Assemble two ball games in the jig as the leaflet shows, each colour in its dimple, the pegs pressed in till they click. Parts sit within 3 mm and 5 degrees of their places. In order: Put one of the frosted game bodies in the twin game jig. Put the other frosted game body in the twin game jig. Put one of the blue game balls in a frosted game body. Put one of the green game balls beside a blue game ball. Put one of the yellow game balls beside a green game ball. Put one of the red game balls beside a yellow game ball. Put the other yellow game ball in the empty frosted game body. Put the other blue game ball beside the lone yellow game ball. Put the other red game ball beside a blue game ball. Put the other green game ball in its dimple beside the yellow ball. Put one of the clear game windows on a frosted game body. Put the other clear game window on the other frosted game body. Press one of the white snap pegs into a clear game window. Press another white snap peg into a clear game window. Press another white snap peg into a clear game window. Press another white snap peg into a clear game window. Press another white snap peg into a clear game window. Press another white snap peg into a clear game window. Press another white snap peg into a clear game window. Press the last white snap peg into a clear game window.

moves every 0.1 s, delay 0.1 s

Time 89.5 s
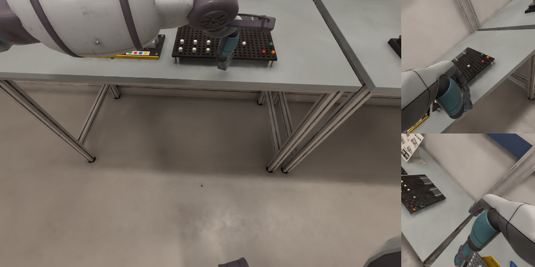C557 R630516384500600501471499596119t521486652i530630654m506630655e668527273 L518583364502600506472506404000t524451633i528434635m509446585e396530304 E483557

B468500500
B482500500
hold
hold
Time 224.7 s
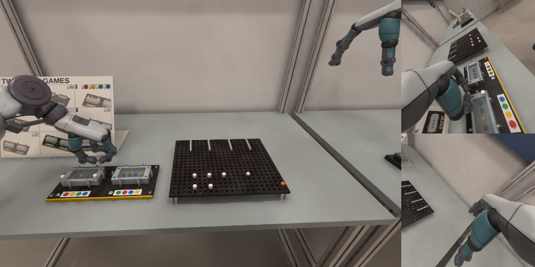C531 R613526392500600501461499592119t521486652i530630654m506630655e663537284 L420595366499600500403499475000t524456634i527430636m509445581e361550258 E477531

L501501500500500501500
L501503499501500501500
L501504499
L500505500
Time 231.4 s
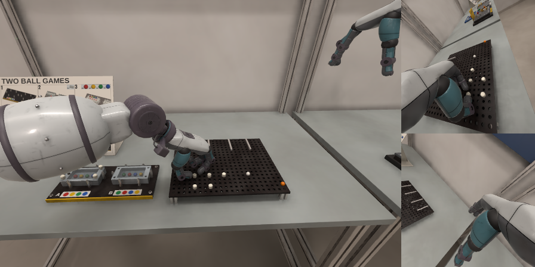C531 R613526392500600501461499592119t521486652i530630654m506630655e663537285 L495600357500600500414500449007t524461633i526423636m509446593e379545279 E477531

hold
Lt500498500i500502500
Lt500495500i500505500
Li501505500
Lt500496500i501505500
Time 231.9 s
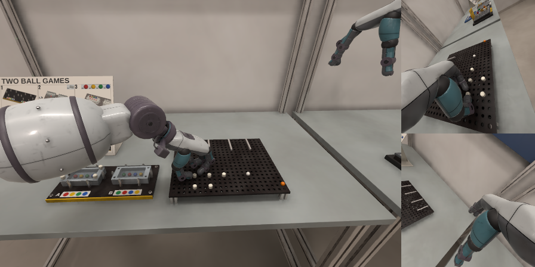C531 R613526392500600501461499592119t521486652i530630654m506630655e663537284 L495601357500600500414500449004t524459633i526425636m509446593e379545279 E477531

Lt500497500i501505500
Lt500497500i500505500
Lt500500499i500501499
Lt501498498i501503498m500500498
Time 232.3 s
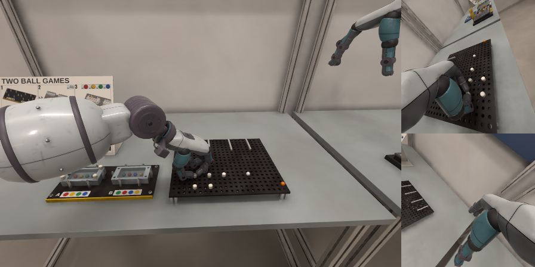C531 R613526392500600501461499592119t521486652i530630654m506630655e663537285 L495601357500600501414500449000t524456634i527430636m509446593e379545279 E477531

Lm500500496
Lt501496498i501504498
L500499500i500504498m500500496
L500497500m500500496
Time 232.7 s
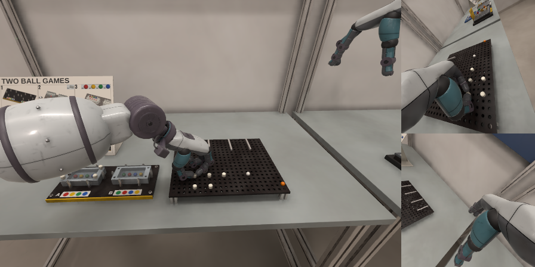C531 R613526392500600501461499592119t521486652i530630654m506630655e663537285 L495601357500600500414500449000t524456633i528430635m509446589e379545279 E477531

L500493500t500497499i500503499m500500496
L500489500m500500496
L499485500m500500497
L496480500m500499498e499488499
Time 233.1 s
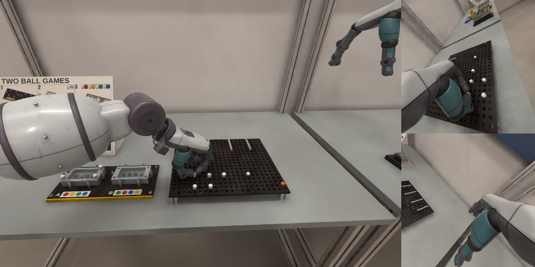C531 R613526392500600501461499592119t521486652i530630654m506630655e663537284 L495597357500600501414500449000t524456633i527430636m509446584e379543279 E477531

L489477501e493487494
L472480502e486492487
L455489503499501500500e478499479
L446495504499503500500i501504498m500500499e476504476
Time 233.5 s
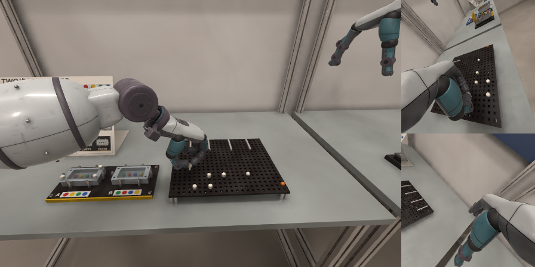C531 R613526392500600501461499592119t521486652i530630654m506630655e662537285 L490590358500600501414500449000t524456633i527430636m509445582e376540276 E477531

L444499505500504500500e477507475
L445500504500504500500t500496498m500500498e480508477
L445499505499505501500t501495498i501505497e482507478
L445500504499505501500i501506497m500500498e485506481
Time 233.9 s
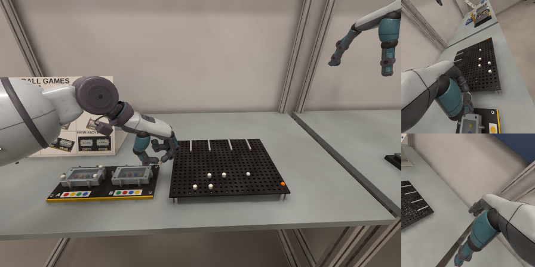C531 R613526392500600501461499592119t521486652i530630654m506630655e663538285 L467589359500600501412501453000t524456633i527430636m509445581e367542266 E477531

L444500505499505501500t501494497e487505483
L444500505499504501500t500493497i501507496e489504485
L445500505499504501500m500499499e490504485
L445499504499505501500e492502488
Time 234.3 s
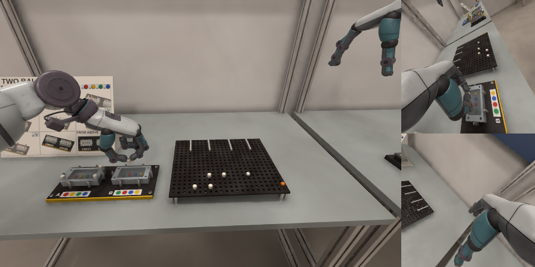C531 R613526392500600501461499592119t521486652i530630654m506630655e663537285 L444588361500600500409500459000t524456633i527430636m509445579e361545258 E477531

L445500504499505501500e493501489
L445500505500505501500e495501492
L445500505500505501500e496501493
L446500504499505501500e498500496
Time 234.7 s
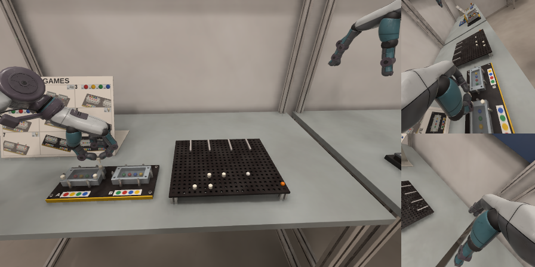C531 R613526392500600501461499592119t521486652i530630654m506630655e663537285 L420588363500600500406500466000t524456633i527430636m509444579e357546253 E477531

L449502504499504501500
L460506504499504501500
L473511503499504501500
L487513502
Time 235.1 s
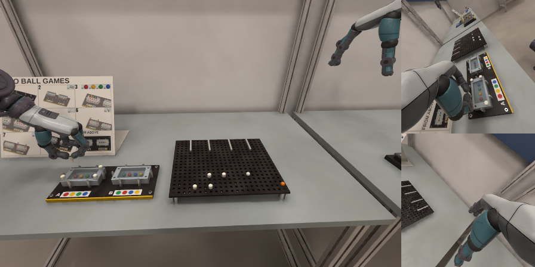C531 R613526392500600501461499592119t521486652i530630654m506630655e663537285 L400589365500600500404500472000t524454632i528433634m509444579e357547252 E477531

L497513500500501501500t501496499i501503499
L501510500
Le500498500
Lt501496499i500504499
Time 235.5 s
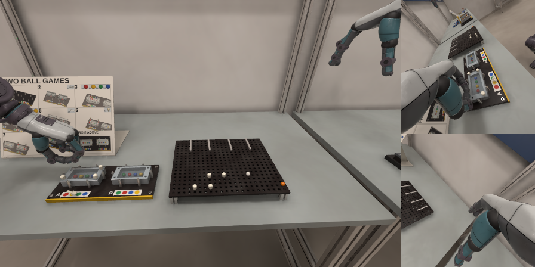C531 R613526392500600501461499592119t521486652i530630654m506630655e663537284 L397594365499600500403499475000t524451632i529435633m509444579e357550253 E477531

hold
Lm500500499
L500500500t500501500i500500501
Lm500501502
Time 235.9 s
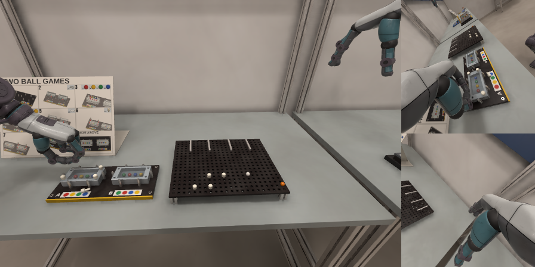C531 R613526392500600501461499592119t521486652i530630654m506630655e663537285 L397594365499600500403499475000t524451632i528436634m509444578e357549253 E477531

Lm500501504
L500498500t500501500i500498500m500501505
L500494500t500507501i499491500m500501507
L501491499t500512502i498485500m500501509
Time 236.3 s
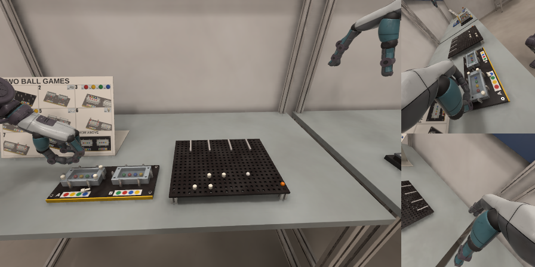C531 R613526392500600501461499592119t521486652i530630654m506630655e663537285 L397594365499600500403499475000t524453633i528435635m509445582e357549253 E477531

L503490498t500514501i498484500m500500509
L506492495
L512494490t500504499
L516496486503499501500
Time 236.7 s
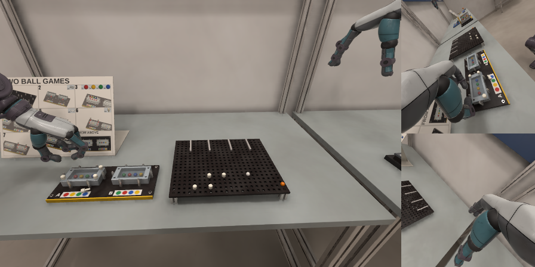C531 R613526392500600501461499592119t521486652i530630654m506630655e663537285 L398590364499600500403499475015t524467634i526417635m509446592e357547252 E477531

L519498482509499502500e484500472
L520499480514498503500e481501464
L520499479516498503500e481503461
L520500480516498503500e484503464
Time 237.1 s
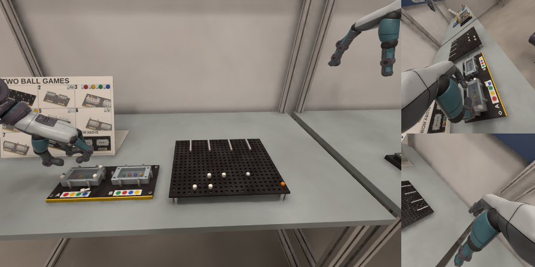C531 R613526392500600501461499592119t521486652i530630654m506630655e663538285 L405589358495599511404498473016t524468633i526416635m509445593e351547242 E477531

L520503480515498502500
L518505483515498502500
L514510486516498503500
L509514490513499502500
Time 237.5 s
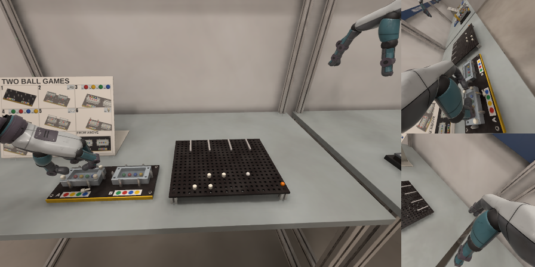C531 R613526392500600501461499592119t521486652i530630654m506630655e663538285 L413590351490594532405500469016t524468633i526416635m509445593e345549228 E477531

L504519495
L501521499e499506495
L499519501500500500500
L499514501
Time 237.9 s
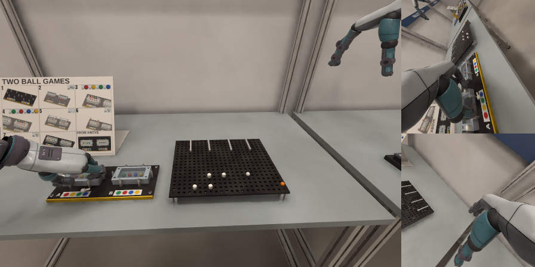C531 R613526392500600501461499592119t521486652i530630654m506630655e663537285 L415597349488590542405502468016t524468633i526416635m509445593e344553222 E477531

L500508500
hold
L500501500
hold
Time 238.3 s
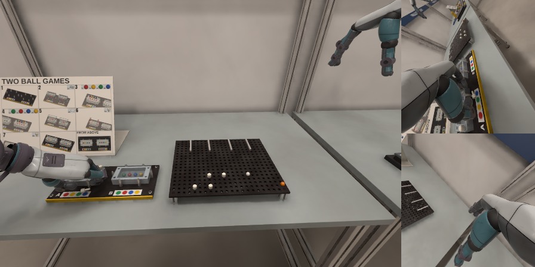C531 R613526392500600501461499592119t521486652i530630654m506630655e663537285 L415601349488590542405502468016t524468633i526416635m509445593e344554221 E477531

hold
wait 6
L500502499
L500505499500501499500
L499508499
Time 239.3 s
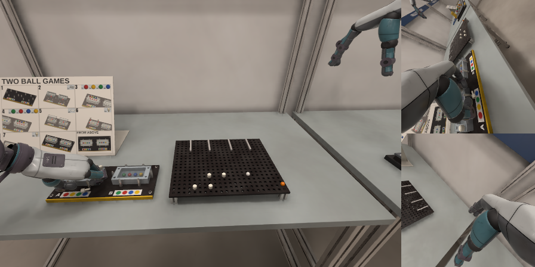C531 R613526392500600501461499592119t521486652i530630654m506630655e663537285 L415601349488590542405502468016t524468633i526416635m509445593e344554221 E477531

L499510500
L500510500
L500509500
L500505500
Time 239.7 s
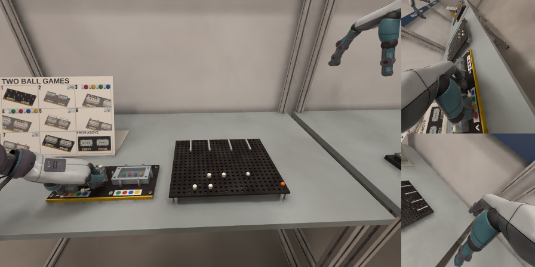C531 R613526392500600501461499592119t521486652i530630654m506630655e663537285 L415605349489590542405503469016t524468633i526416635m509445593e344556221 E477531

hold
hold
Lt500497500i500503500
Lt500495500i500505500
hold
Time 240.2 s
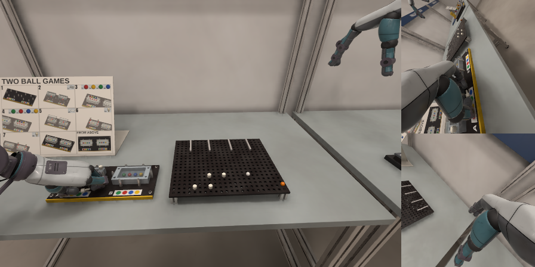C531 R613526392500600501461499592119t521486652i530630654m506630655e663537285 L415606349489590542405503469016t524467633i526417635m509445593e344557221 E477531

Li500504500
Li500504500
Lt500499500i500504500
Lt500498500i500501500
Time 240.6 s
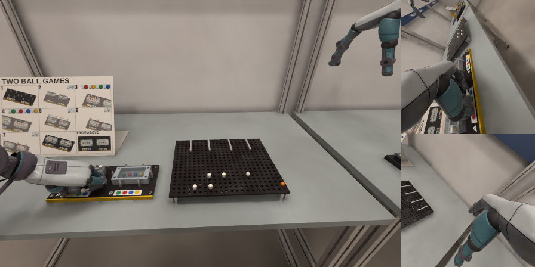C531 R613526392500600501461499592119t521486652i530630654m506630655e663537285 L415606349489590542405503469008t524463633i526422635m509445593e344557221 E477531

Lt500501500
Lt500499499i500502499m500500498
Lt501498498i501504498m500501496
hold
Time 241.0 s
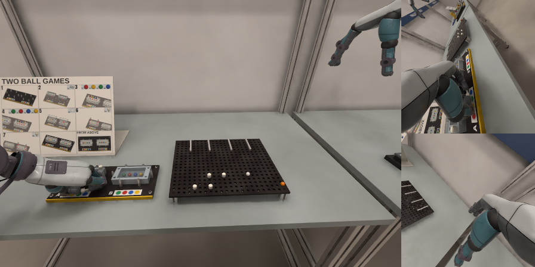C531 R613526392500600501461499592119t521486652i530630654m506630655e663537285 L415606349489590542405503469008t524463633i526423635m509445592e344557221 E477531

Lt500497499i500504499m500500496
Lt500499500i500502500m500500496
Lm500500496
Lm500500497
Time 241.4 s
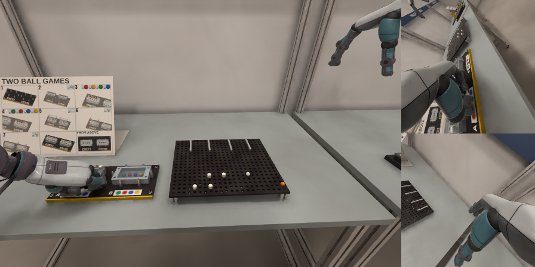C531 R613526392500600501461499592119t521486652i530630654m506630655e663537285 L415606349489590542405503469007t524462632i526424635m509446587e344557221 E477531

L500499500m500499499
L500495500
L500489501
L500483501
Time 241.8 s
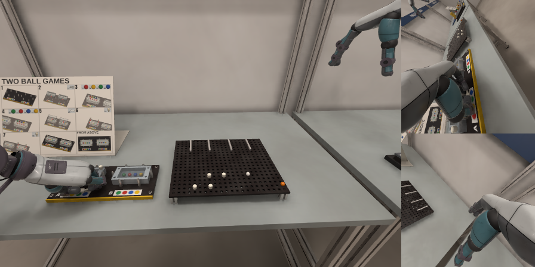C531 R613526392500600501461499592119t521486652i530630654m506630655e663537285 L415605349489590542405503469007t524462633i526424635m509445584e344556221 E477531

L500480500
L500479500e499489501
L504477501e500487504
L510473503
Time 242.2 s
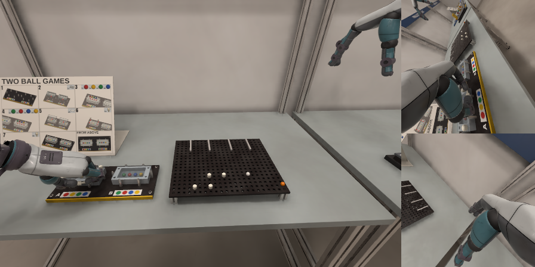C531 R613526392500600501461499592119t521486652i530630654m506630655e663537285 L415598349489590543405503469007t524462633i526424635m509445585e344553221 E477531

L524477508
L540486514
L552496517500499500500e513495538
L555499518500497500500e516494541
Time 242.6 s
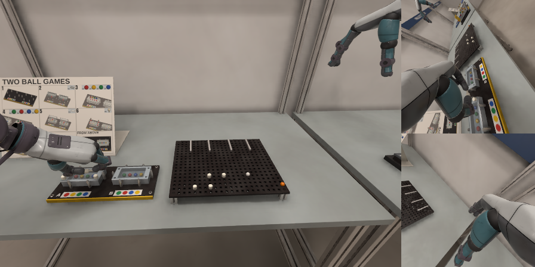C531 R613526392500600501461499592119t521486652i530630654m506630655e663538285 L425589352489590542405503469007t524462633i526424635m509445585e346550229 E477531

L555499518500495500500t500498500i501503499m500500501e519494543
L555499518501495500500e521497542
L555500517501495500500m500501500e524498543
L556500517501495500500t500497499i500504498m500500499e527499543
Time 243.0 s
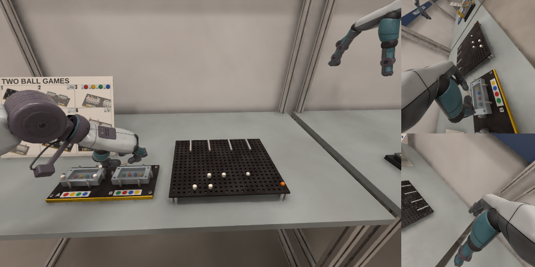C531 R613526392500600501461499592119t521486652i530630654m506630655e663537285 L447589359486590541407502463007t524462633i527424636m509445585e354548247 E477531

L556500518500495500500m500500498e530499544
L555499518501496500500t500496499m500499497e533499543
L555500518501496500500e535500542
L555500518501495500500m500500498e538500541
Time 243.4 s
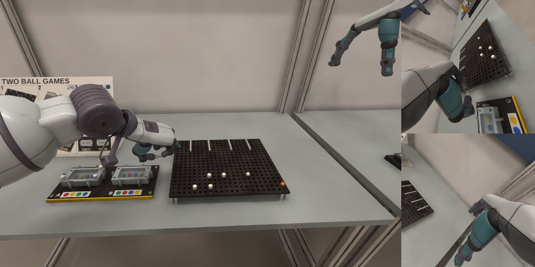C531 R613526392500600501461499592119t521486652i530630654m506630655e663537285 L470589366483590540410502457007t524462633i526424636m509445583e366547265 E477531

L550504516501495500500e537502536
L541509513501495500500e533505529
L528515509501496500500
L512521504
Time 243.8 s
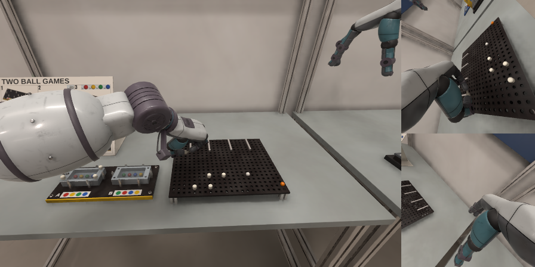C531 R613526392500600501461499592119t521486652i530630654m506630655e662537284 L490590373480590539413502451007t524462633i526424636m509445581e381547280 E477531

L502522501
L498519499t500497500
L499514499t500498500i501503498m500500501
L500508500m500500502
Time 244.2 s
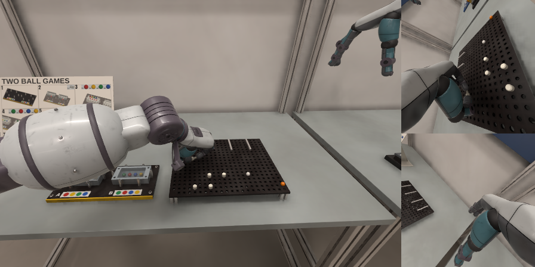C531 R613526392500600501461499592119t521486652i530630654m506630655e663537285 L494598374479590539414502449007t524462633i526424636m509445581e384553282 E477531

L501504500m500500503
hold
L500501500
hold
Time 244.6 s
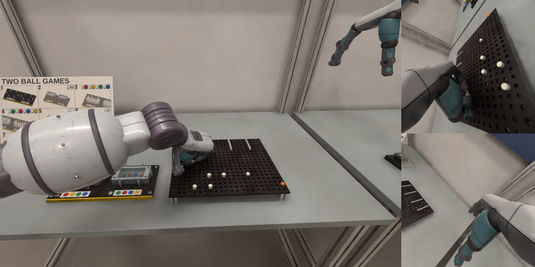C531 R613526392500600501461499592119t521486652i530630654m506630655e663537285 L494600374479590539414502449007t524462633i527424635m509445584e384554282 E477531

hold
Lt500499500i500502500
Lt500499500i500501500
Lt500501500i500499500
hold
